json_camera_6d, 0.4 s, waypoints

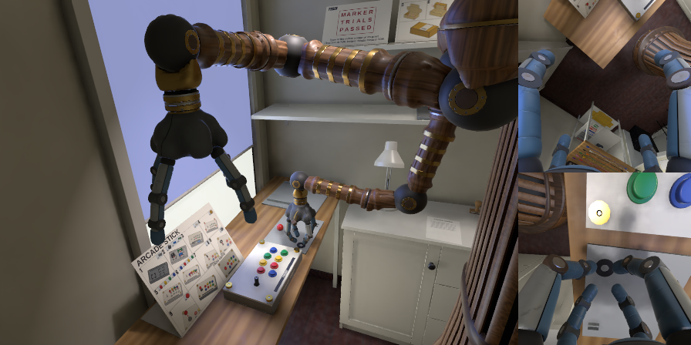R 190 293 1365, 7 92 39, -41 -33 85, 42, tips 0 -31 179, 30 0 179, 0 31 179, -31 0 179. L -113 60 576, 7 92 39, 46 -38 80, 195, tips 0 110 179, 110 0 179, 0 -110 179, -110 0 179. Base. Camera 1722, -7 -92 -39
{"right": {"position": [0.190, 0.293, 1.365], "rotation": [-0.909, 0.222, -0.352, -0.409, -0.329, 0.851], "gripper": 0.042, "thumb": [0.000, -0.031, 0.179], "index": [0.030, 0.000, 0.179], "middle": [0.000, 0.031, 0.179], "ring": [-0.031, 0.000, 0.179]}, "left": {"position": [-0.113, 0.060, 0.576], "rotation": [-0.882, -0.123, 0.454, 0.465, -0.377, 0.801], "gripper": 0.195, "thumb": [0.000, 0.110, 0.179], "index": [0.110, 0.000, 0.179], "middle": [0.000, -0.110, 0.179], "ring": [-0.110, 0.000, 0.179]}, "base": [0.000, 0.000, 0.000]}

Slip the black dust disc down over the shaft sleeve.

{"right": {"position": [0.191, 0.319, 1.377], "rotation": [-0.910, 0.222, -0.351, -0.409, -0.329, 0.851], "gripper": 0.042, "thumb": [0.000, -0.031, 0.179], "index": [0.031, 0.000, 0.178], "middle": [0.000, 0.031, 0.179], "ring": [-0.032, 0.000, 0.179]}, "left": {"position": [-0.113, 0.060, 0.576], "rotation": [-0.883, -0.124, 0.454, 0.465, -0.377, 0.801], "gripper": 0.195, "thumb": [0.000, 0.110, 0.179], "index": [0.110, 0.000, 0.179], "middle": [0.000, -0.110, 0.179], "ring": [-0.110, 0.000, 0.179]}, "base": [0.000, 0.000, 0.000]}
